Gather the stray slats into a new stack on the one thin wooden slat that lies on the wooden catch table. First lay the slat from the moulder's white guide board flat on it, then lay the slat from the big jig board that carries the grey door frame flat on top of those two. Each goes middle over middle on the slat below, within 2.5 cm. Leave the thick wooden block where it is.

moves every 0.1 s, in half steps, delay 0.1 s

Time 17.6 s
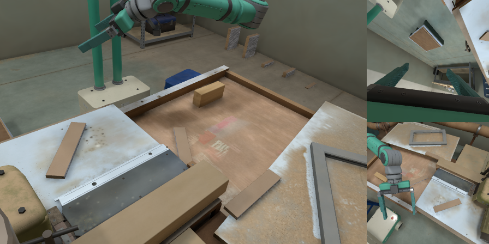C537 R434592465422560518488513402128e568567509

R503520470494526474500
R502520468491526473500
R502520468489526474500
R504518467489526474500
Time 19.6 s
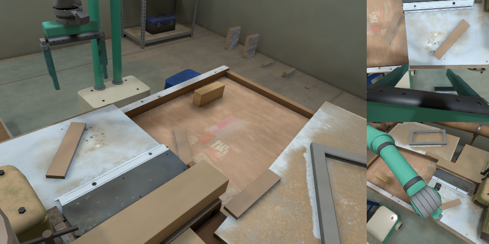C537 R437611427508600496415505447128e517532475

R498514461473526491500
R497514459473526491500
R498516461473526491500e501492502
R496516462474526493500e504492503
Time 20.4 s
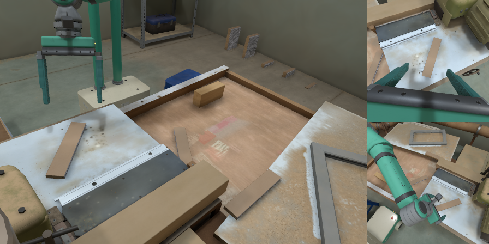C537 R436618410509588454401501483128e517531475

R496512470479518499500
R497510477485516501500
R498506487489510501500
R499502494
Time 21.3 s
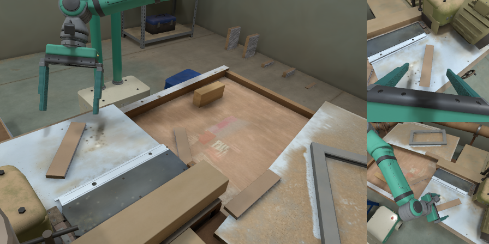C537 R435621403502581441400500496128e521535476

R500560455500502500500e484540490
R502562454e482546491
R502556459e485542492
R501544466e486534494
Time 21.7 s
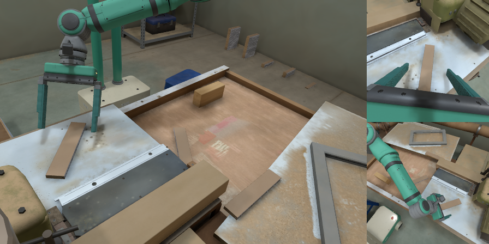C537 R435632395502581441400500497128e517542474

R501532475e488524495
R501522484
R501512493
R501504497
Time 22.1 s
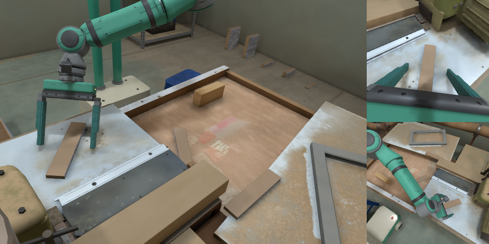C537 R435640389502581441400500497128e515548473

hold
hold
R500498500500500500460
R500498500500500500460
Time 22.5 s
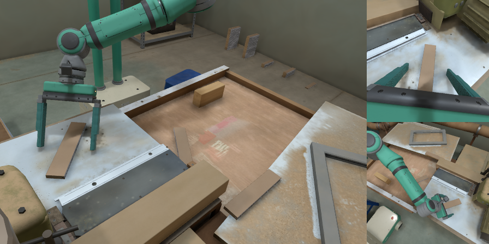C537 R435640389502581441400500497124e514548473

R500500500500500500460
R500500500500500500460
R500500500500500500460
R500498500500500500460
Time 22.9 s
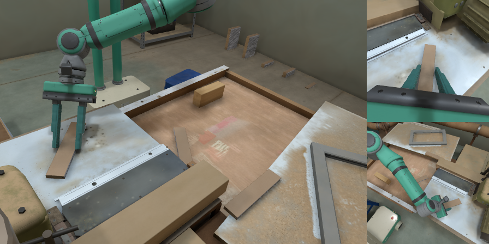C537 R435640389502581441400500497044e514549473

R501496502500500500490
R507480505500500500490
R517460512500500500490
R535444525e544454516
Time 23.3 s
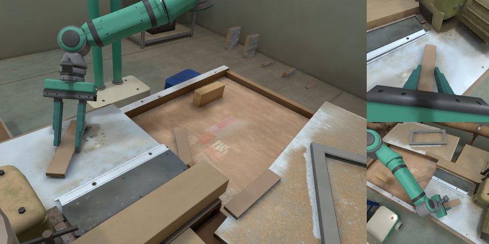C537 R436638390502581441400500497044e515548473

R554442540500498500500e560446526
R568446551e573450533
R574458554502496499500e575458538
R577468555e573464542
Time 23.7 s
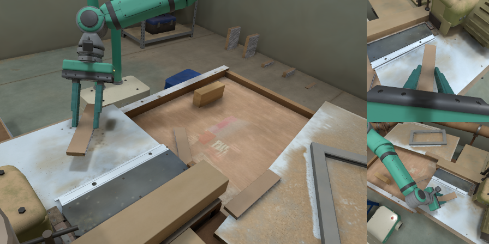C537 R449626398502581441400500496044e528538478

R578474557502496499500e573468546
R581480558500496500500e573472551
R586488555500494500500e574476554
R592494554500494500500e574480559
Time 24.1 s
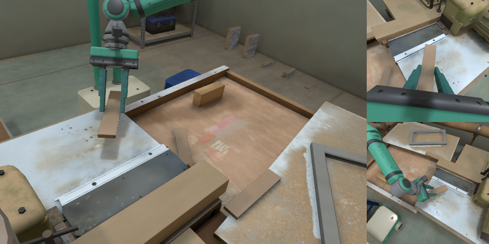C537 R468621412504580441400500493044e548530491

R592500554502494499500e572484562
R590508553502494499500e568490564
R587516553500494500500e564498564
R587526548500494500500e562506565
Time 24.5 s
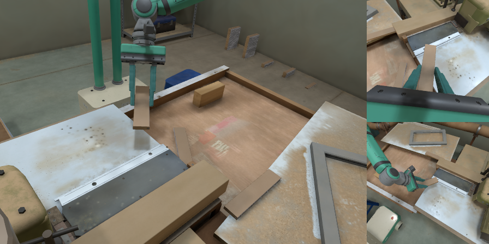C537 R485622422506581441401500489044e559528501

R585536545e556516563
R579550537502496499500e550528555
R572564531502494499500e540542545
R557578520500494500500e531556531
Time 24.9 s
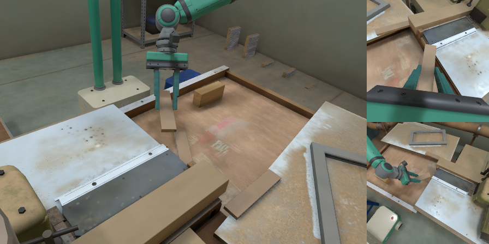C537 R502631431508581442401500486044e572531515

R547586508500496500500e521564519
R531584495500496500500e509566504
R519576488e500562496
R507560487e496550491
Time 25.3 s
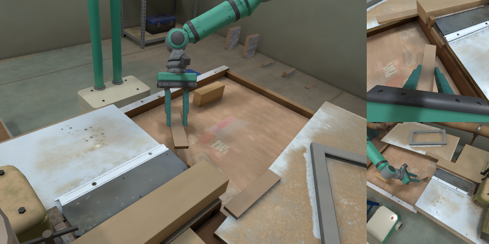C537 R511649432510581442402500482044e577544519

R502544490e494538492
R501524493e496520496
R502508499e499508498
hold
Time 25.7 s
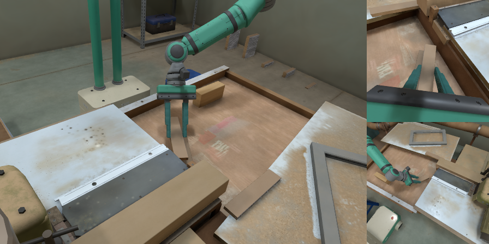C537 R512657430510581442402500482044e576552518

hold
R520514504500502500500
R538528508500504500500
R538536508e515516526
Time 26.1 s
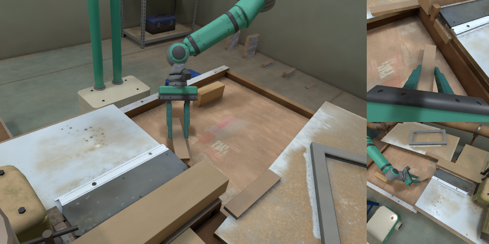C537 R516660431510581442401500484044e578554521

R522536504500502500500e507518514
R511532504e503522505
R504524503e499518503
Re500510500
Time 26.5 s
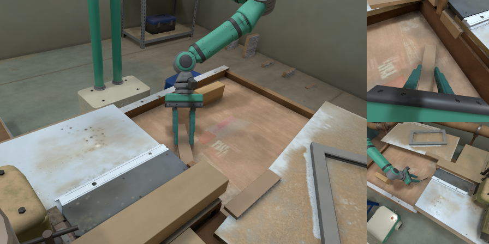C537 R519666432509581442401500485044e578557523

R500504500
hold
hold
R500502500500500500526
hold
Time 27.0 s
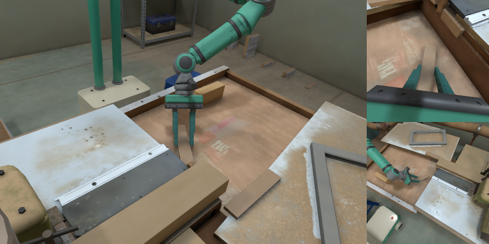C537 R519667432509581442401500485044e579558523

hold
hold
R503488496500500500507
R507468492e502468499
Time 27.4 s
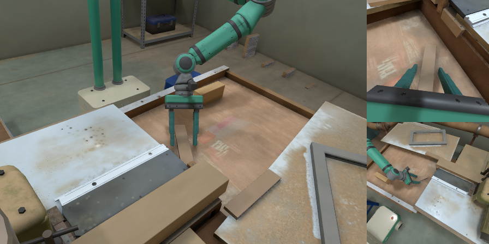C537 R519667432509581442401500485070e579559523

R521448483500504500507e504442503
R537436468500510500500e506420508
R553434453500516500508e504408512
R562442444500522500500e496406506
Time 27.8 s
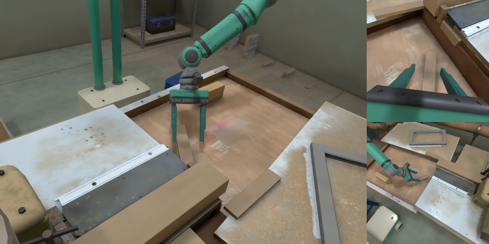C537 R523657428507581442401500488084e579548524

R565450443500526500507
R568456439500528500500e486428498
R557466449498526501507e486448494
R537480468498516501500e484462490
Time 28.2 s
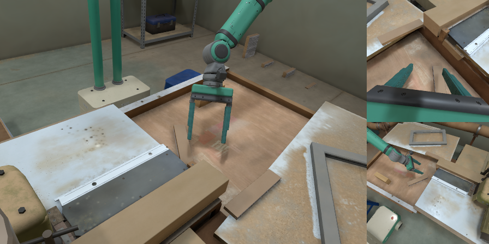C537 R539645414495581441400500509106e577527524

R520488481500510500500e483468484
R513494487500508500500e479470481
R516494487500508500500e475466477
R514496488500508500500e463458467
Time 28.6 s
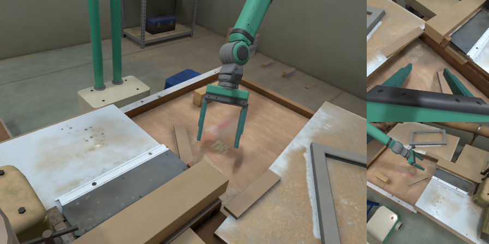C537 R543643410490580441401500516106e573522521

R517492485500506500500e457456463
R517492480499504498500e492496493
R521492483499506498507e541548533
R523490484500510500500e565584557
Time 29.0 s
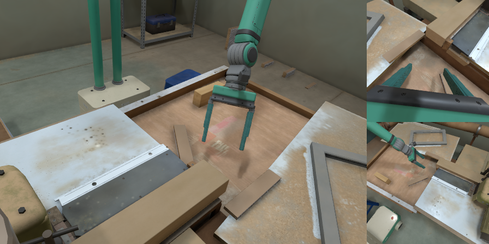C537 R546641407488580441402500521106e568516516

R530484476501516502500e562602556
R536484469500518500500e543602541
R541482466498518501508e525590523
R552478456498522501500e510588502
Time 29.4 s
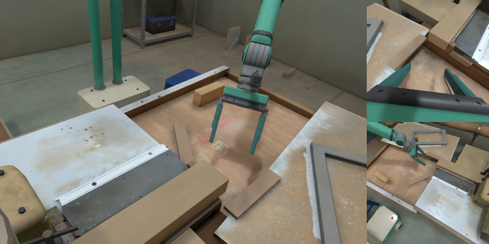C537 R553639402482581444405500530113e580535526

R566474444497526499507e492586479
R566476444497524499500
R562480449499518498500
R551484459499512498500
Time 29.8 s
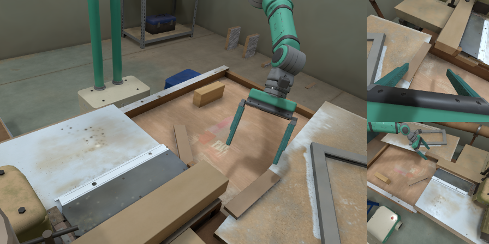C537 R565634391472580447411499546128e579553523

R538488470499508498500
R523492484
hold
hold
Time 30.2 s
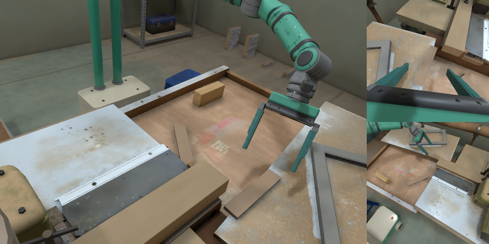C537 R573631385468580449415499553128e573558514

R502500499500500500500
hold
hold
R492522484
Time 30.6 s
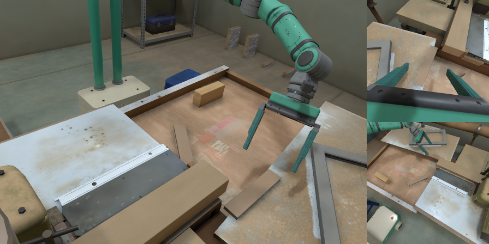C537 R574631385468580449415500552128e573559514

R482548469500498500500e471526465
R473564460e457534454
R478562460
R478558462499498498500
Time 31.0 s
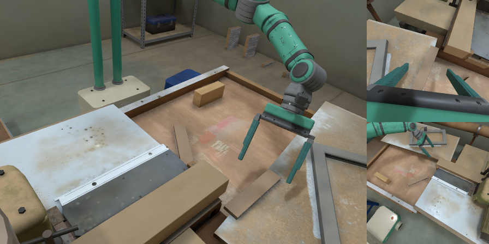C537 R570641378468580449415499552128e564566504

R482546469
R489532479
R492524484500500500500
R498514492
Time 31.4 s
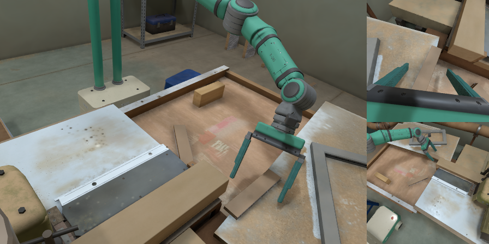C537 R566649373469580448414500551128e557571499

hold
R502498499
hold
hold
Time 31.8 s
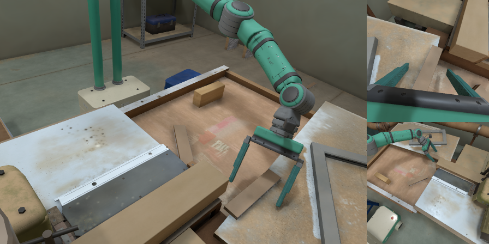C537 R566651372469580449414500551128e554572496

hold
R500500500500500500460
R500500500500500500460
R500500500500500500460
R500498500500500500460
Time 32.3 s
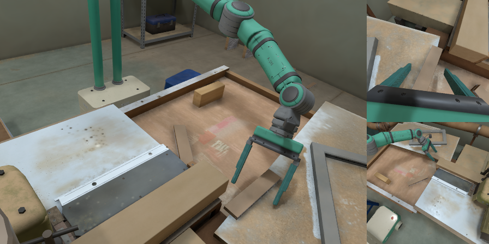C537 R566651372469580448414500551096e554572496

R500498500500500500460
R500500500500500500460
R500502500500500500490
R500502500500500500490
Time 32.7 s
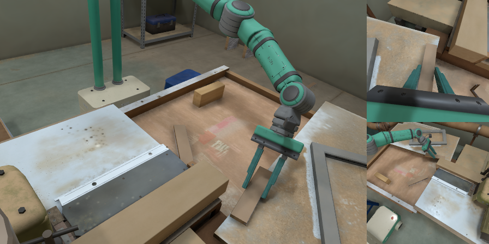C537 R566651372469580449414500551045e554572496

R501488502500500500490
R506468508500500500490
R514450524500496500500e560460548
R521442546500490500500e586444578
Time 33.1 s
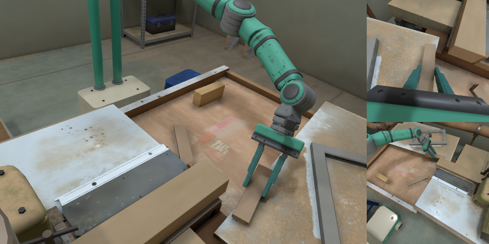C537 R566648372469580449414500551044e556570498

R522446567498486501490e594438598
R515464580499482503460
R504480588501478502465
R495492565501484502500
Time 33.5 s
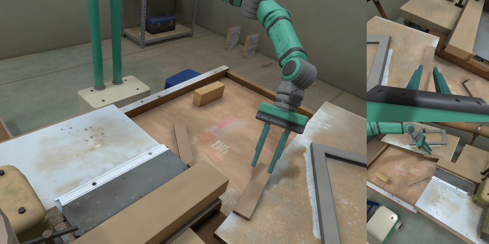C537 R571638385475580445409501542028e575558517

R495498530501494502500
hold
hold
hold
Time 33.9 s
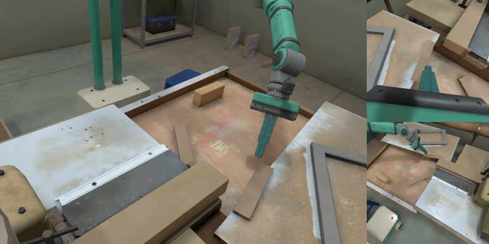C537 R570637393479580443406500535000e581551526

R504504482500504500540
R506510463500510500540
R503520452500516500540
R500524451499520498540
